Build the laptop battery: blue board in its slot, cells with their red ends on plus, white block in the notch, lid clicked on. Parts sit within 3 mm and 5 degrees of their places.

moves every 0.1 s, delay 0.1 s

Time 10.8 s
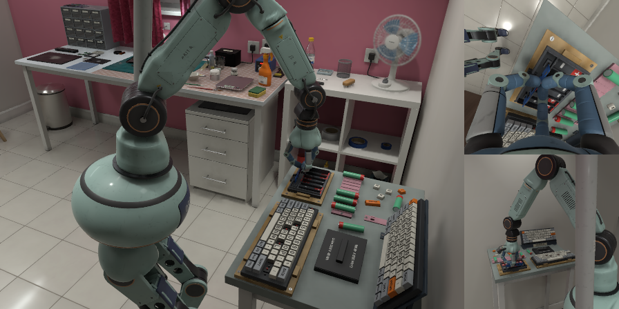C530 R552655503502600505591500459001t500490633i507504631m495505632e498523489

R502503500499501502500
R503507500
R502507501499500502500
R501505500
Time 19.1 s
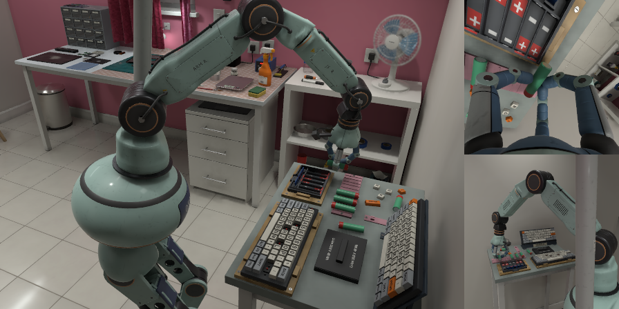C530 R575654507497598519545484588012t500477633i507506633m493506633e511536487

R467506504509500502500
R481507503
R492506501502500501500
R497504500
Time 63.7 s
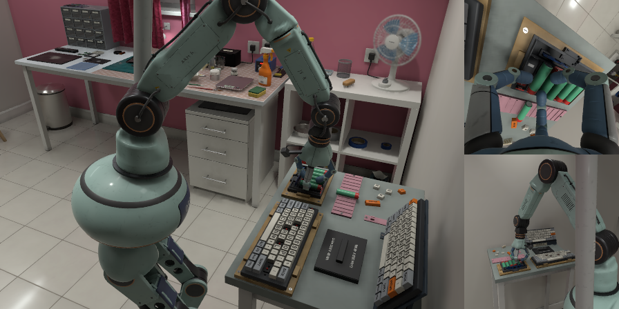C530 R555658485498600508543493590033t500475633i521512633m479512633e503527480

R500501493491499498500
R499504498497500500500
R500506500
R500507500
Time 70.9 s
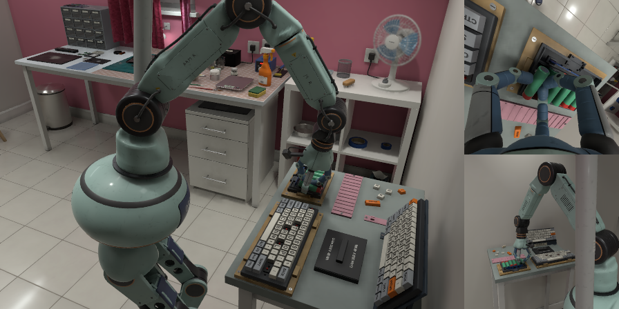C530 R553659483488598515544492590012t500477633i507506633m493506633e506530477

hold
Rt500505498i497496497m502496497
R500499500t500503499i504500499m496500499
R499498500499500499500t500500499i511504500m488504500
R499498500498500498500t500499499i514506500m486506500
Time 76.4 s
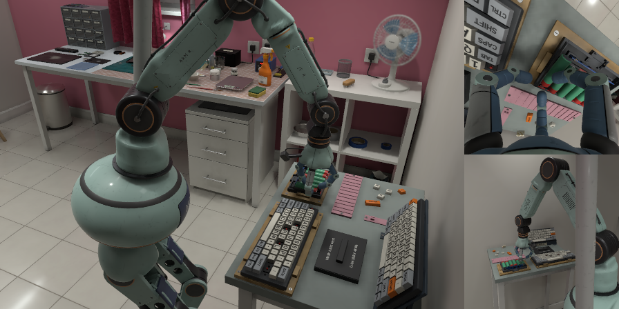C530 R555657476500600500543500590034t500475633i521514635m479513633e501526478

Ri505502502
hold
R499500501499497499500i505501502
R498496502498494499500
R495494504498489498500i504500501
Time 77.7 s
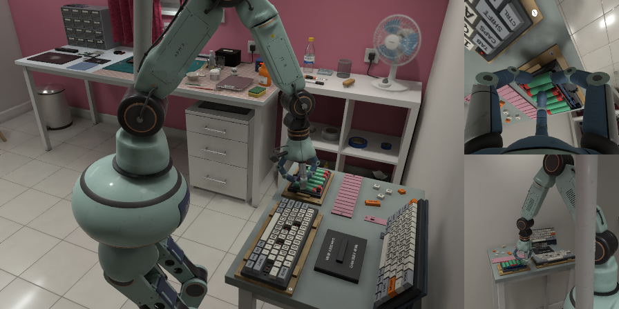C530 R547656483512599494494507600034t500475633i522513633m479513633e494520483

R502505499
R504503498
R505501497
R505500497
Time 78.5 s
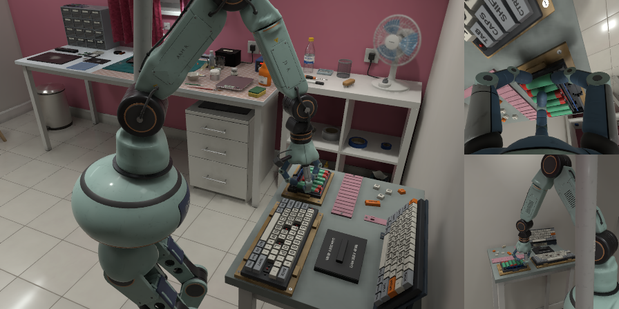C530 R550658481513599494492507599034t500475633i522513633m479513633e497522482

R501500500
hold
hold
R501498500
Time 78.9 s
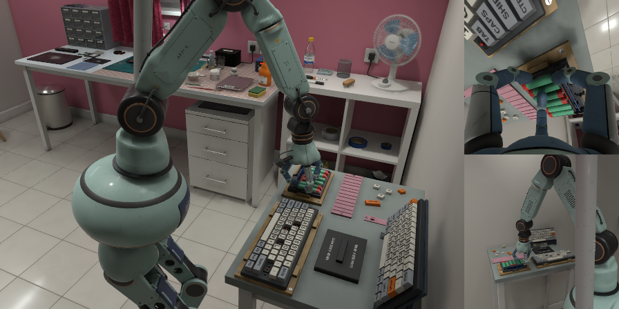C530 R551658481513599494492507599034t500475633i522513633m479513633e497522482

R503495500
R506496499
R508498498
R507501498
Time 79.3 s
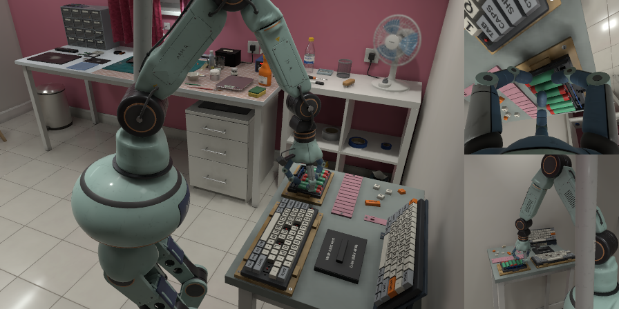C530 R553656481513599494492507599034t500475633i522513633m479513633e497522482

R505503499
R503505500
R501507500
R500508500
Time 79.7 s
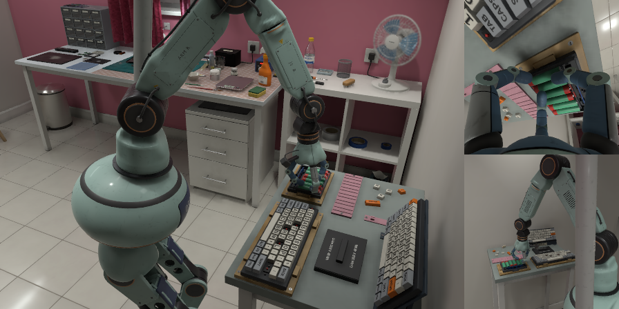C530 R554658480513599494492507599033t500475633i521512631m479513633e499523482

R500507500
Ri501500503
R501505499
Ri503501505
hold
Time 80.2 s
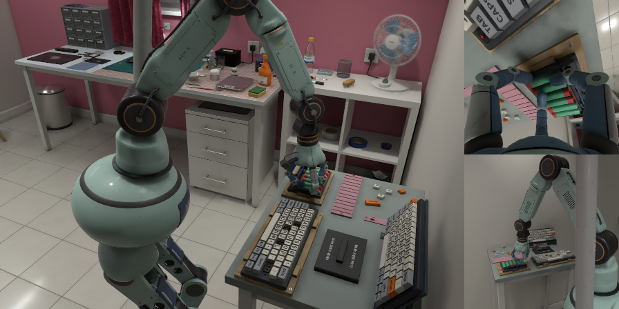C530 R554659480512599494492507599031t500475633i519511629m479512632e499524482

R500503500500501499500t500505500i500500505m504497500
R499497500501507500500i499499504
R498491502501515500500t500505500i499499503m504497500
R497491504502525501500t500500499m501499500
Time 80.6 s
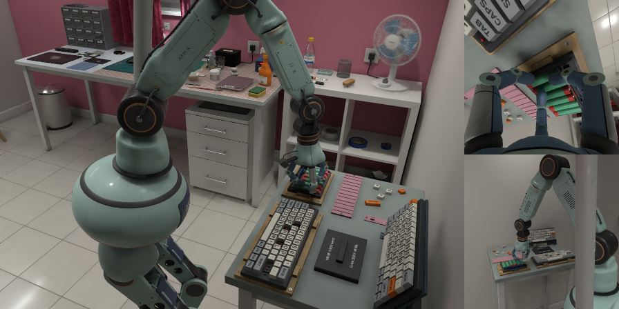C530 R554657481511599494504506600025t500480633i518510633m482510633e498522482

R496494506503534501500t500502499i496498498m504498498
R496497506503539501500t500502500i498499500m502499500
R496498505504540501500t500501500i497499499m503499499
R496499505504539500500t500499501i500500501m499501501
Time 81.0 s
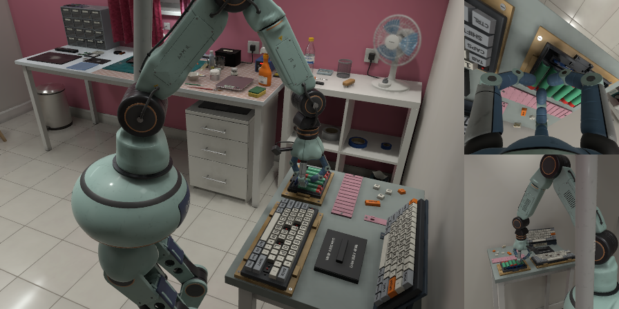C530 R552655483506600494555502583020t500482632i515509632m485509632e497522483

R496499505504540499500t500500501m499500501
R496499505504540498500
R496499505504540498500t500501500
R496500505504540498500
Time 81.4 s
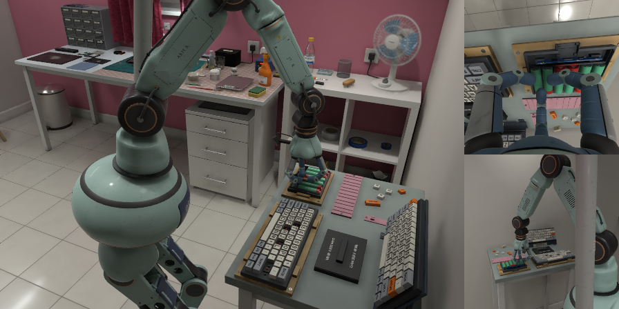C530 R550655486506600496593496537020t500482633i515509633m484509633e496521483

R496501505503540497500
R495501506502540497500
R495501507502538497500
R495502507502531497500
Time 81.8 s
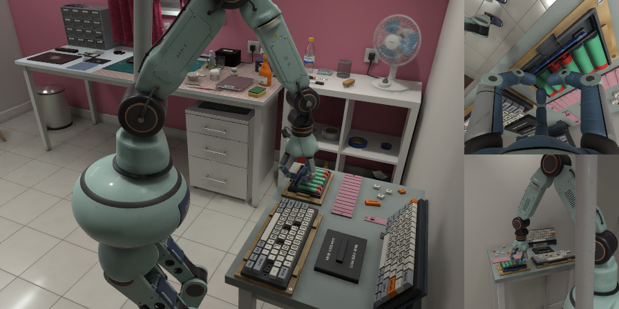C530 R548655488508600496597491478020t500482633i515509633m484509633e495520485

R495503507501522497500
R496502504500512498500
hold
R500500500
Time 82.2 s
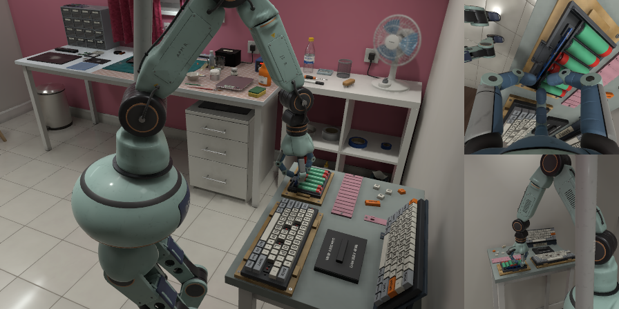C530 R547656490510599495590489458020t500482633i515509633m484509633e494520486

hold
R501501500
R501505500501500501500
R501508500501501501500
R501507500
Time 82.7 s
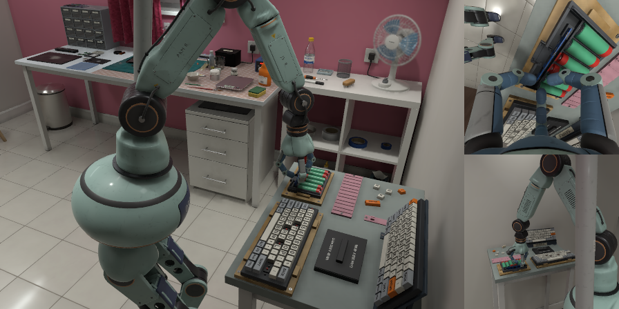C530 R547657490509599496590490458020t500482633i515509633m484509633e496521486

R500505500
R500503500
hold
hold
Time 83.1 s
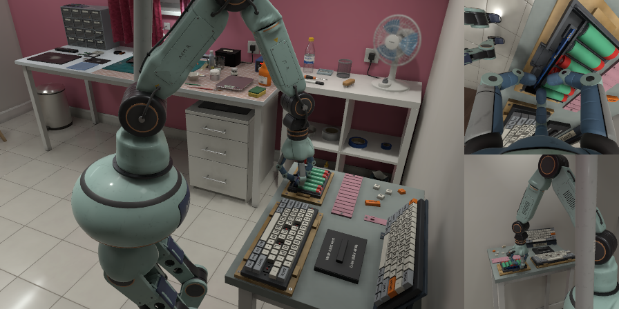C530 R547659490509600496590490457020t500482633i515509633m484509633e497522486

Rt500505500i495497500m505498500
hold
Rt500505500m505498500
Rt500504500i495497500m505497500
Rt500504500i495497500m500500499
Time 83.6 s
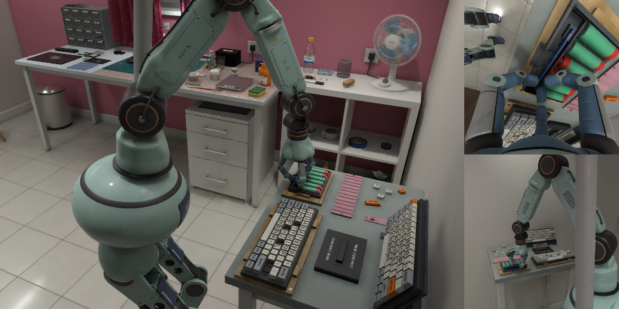C530 R547659490509600496590490457010t500487633i511506633m489507633e497522486

Rt500504500i495497500m499501500
Rt500505500i495497500
Rt500502500
Rt500501498i497498497m503498498
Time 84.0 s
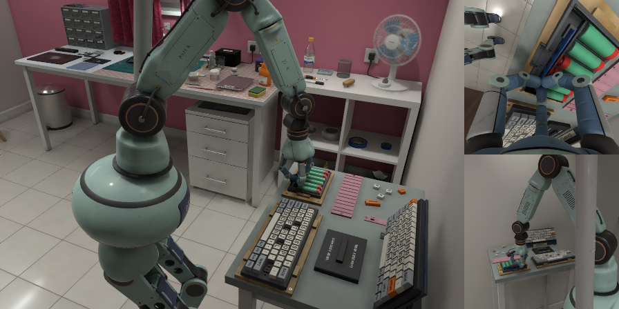C530 R547659490509600496590490457004t500491633i506504634m489507633e497522486

Rt500502497i496496495m505497497
Rm505497497
Rt500504498m504497498
hold
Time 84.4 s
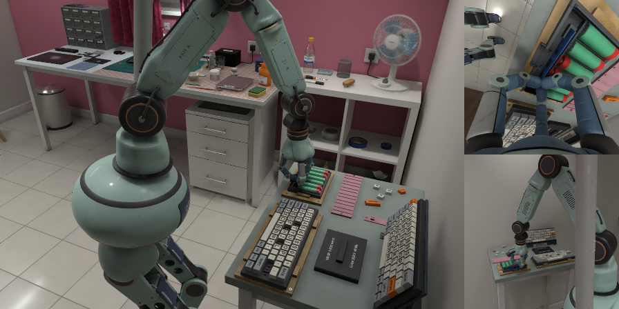C530 R547659490509600496590490457001t500491632i505504633m491505631e497522486

Ri496496496
Rm503498498
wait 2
R499500500
hold
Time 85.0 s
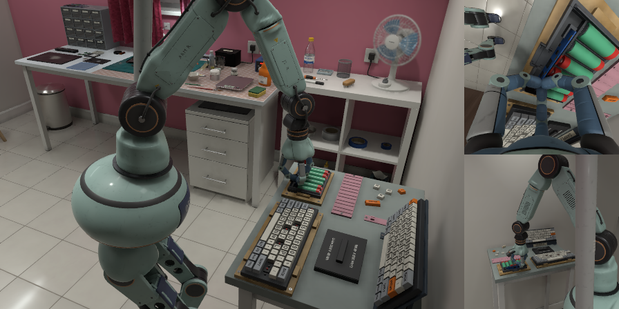C530 R547659490509600496590490457001t500491632i505504633m492505631e497522486

hold
hold
Rt500502499i498498498m501499499
Rt500500501i499500500m501500500
Rt500498500i502501500m498501500
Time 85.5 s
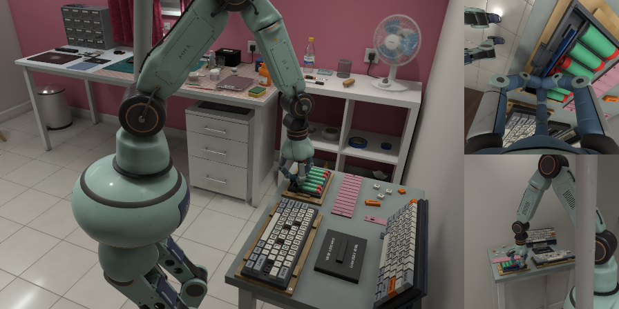C530 R547659490509600496590490457001t500491632i505505633m492505631e497522486

Rt500495500i504502500m496502500
Rt500489500i511506499m491505500
Rt500491500i511505500m493504501
hold
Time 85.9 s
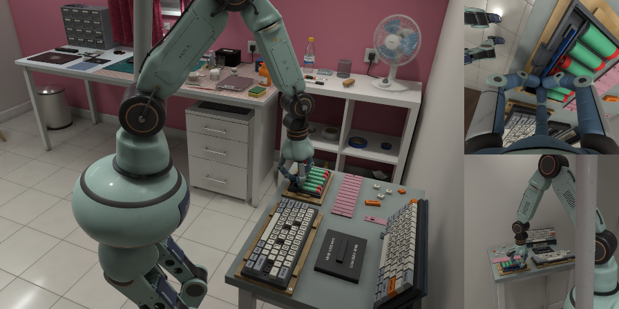C530 R547659490509600496590490457014t500484633i511508632m486508631e497522486

Rm498501501
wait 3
Ri501500500
R500498500
R500496500
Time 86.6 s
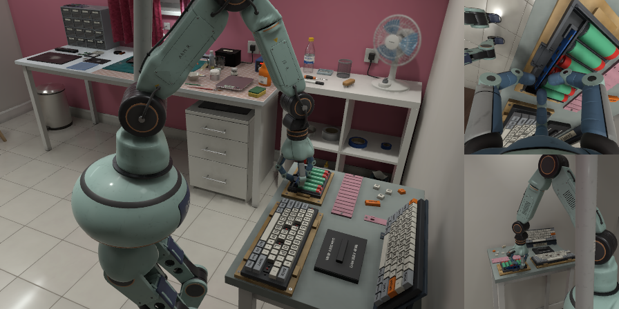C530 R547659490509600496590490457023t500480632i517510633m483510632e497522486

R500494500
R500493500
R500495500
hold
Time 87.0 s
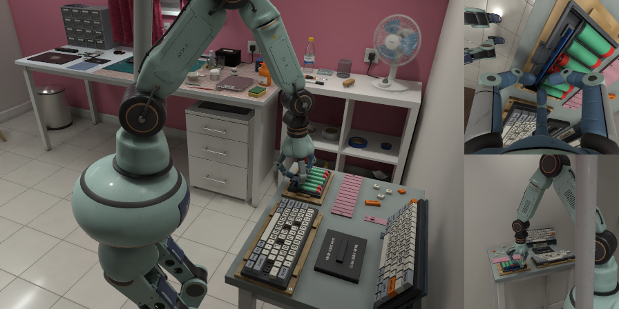C530 R547657490509599496590490457024t500480632i518510633m483510632e495520486

hold
hold
R507495498500497501500
R516490494499492501500
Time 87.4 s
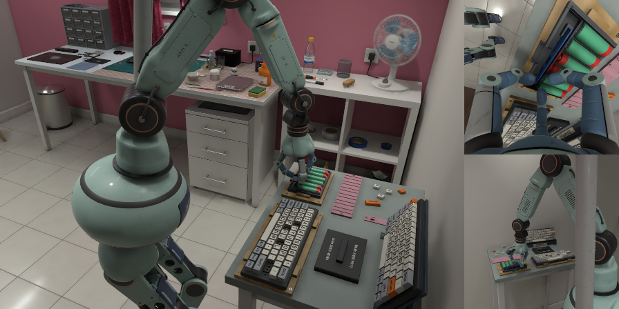C530 R548656490509600496591491459024t500480632i518510633m483510632e495520485

R529492489498483503500
R541496485497475505500
R547499483496468505500
R548500482495463505500
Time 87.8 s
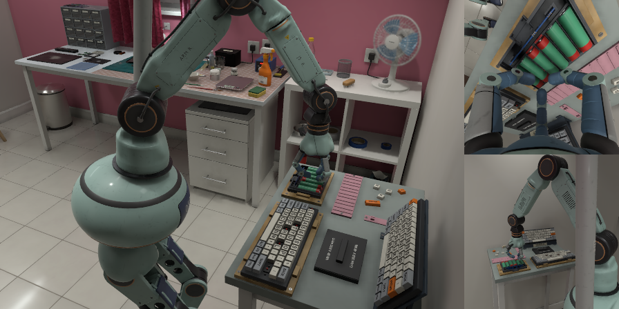C530 R564653484504600494600495494024t500480632i518510633m483510632e502526483

R546500482493461504500
R545500483492460503500
R543501484492459502500
R542501484492459501500
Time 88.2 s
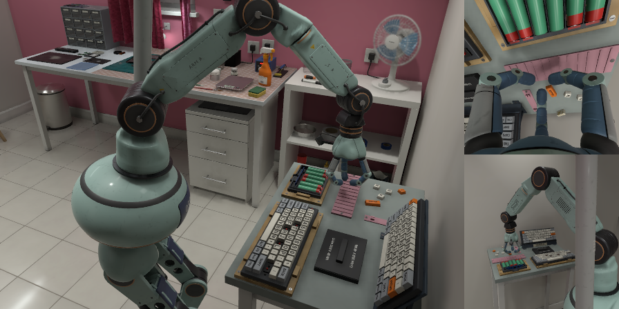C530 R584653476504599486586504551024t500480632i518510633m483510632e513537482

R543501484491459499500
R543502484491459498500
R544503483492461497500
R546504482493462496500
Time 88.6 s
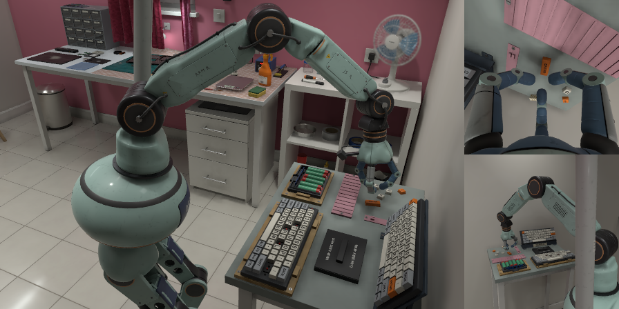C530 R603654469516597480541512590024t500480632i518510633m483510632e519547481

R545505482494465495500
R543507482495470495500
R536509486497478496500
R525509490499487497500
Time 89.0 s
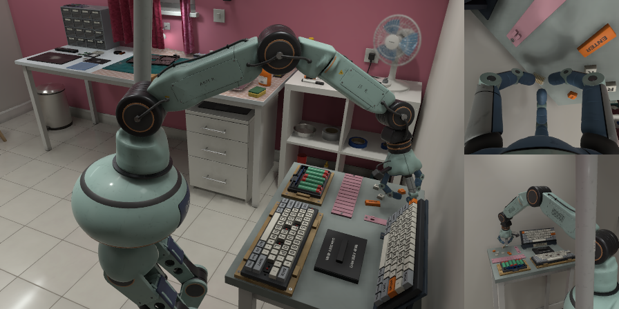C530 R622657461529594484499517598024t500480632i518510633m483510632e525559476

R514506495499494497500
hold
R500500500500500499500
hold
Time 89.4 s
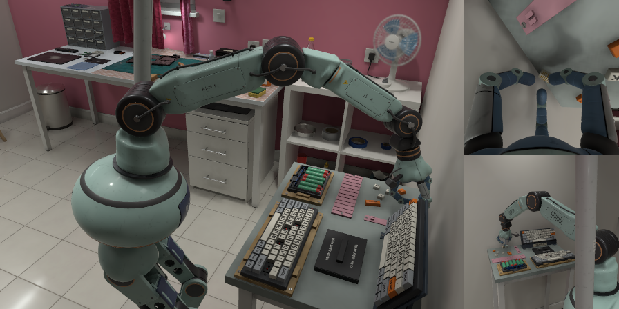C530 R625659460532593485494518598024t500480632i518510633m483510632e527562475

hold
R501504501
R502509502501501500500
R503511501
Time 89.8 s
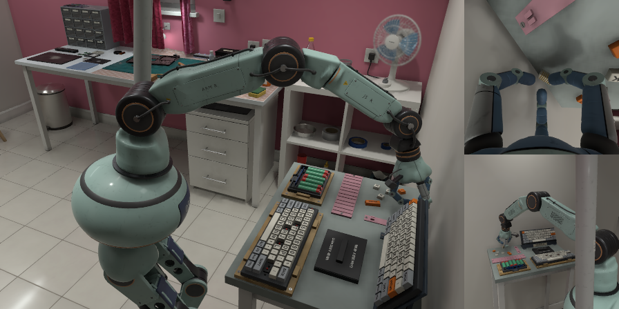C530 R626661461532593485495518598024t500480632i518510633m483510632e527564475

R503511499
R503508498
R502506499
R501503500
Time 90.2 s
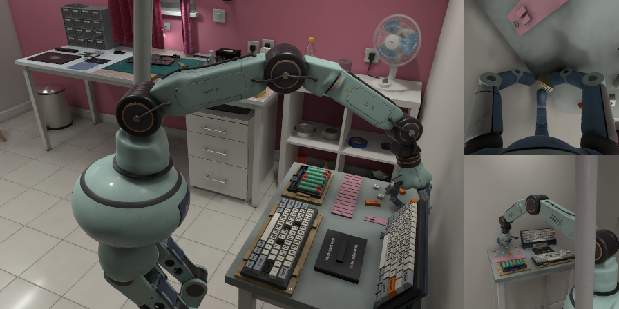C530 R627664460532593485495517598024t500480632i518510633m483510632e528568475

R499501501
R496501502
R493500504
R490500506
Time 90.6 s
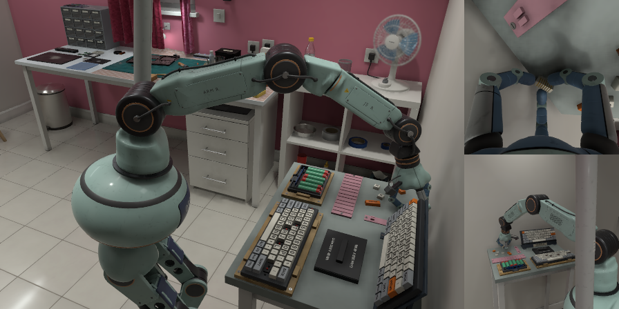C530 R625664461532593485495517598023t500480632i517510632m483510632e528565475

R488501507
R488500507
R489501506
R492500505
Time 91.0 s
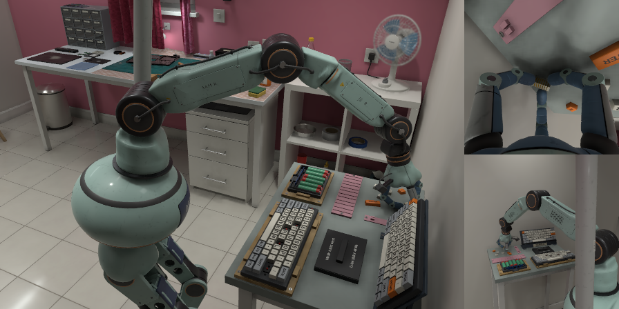C530 R620664464533593485495517598023t500480632i517510632m483510632e526560477

R494500503
Ri501501501
hold
hold
R500499500t500489501i511507501m490505500
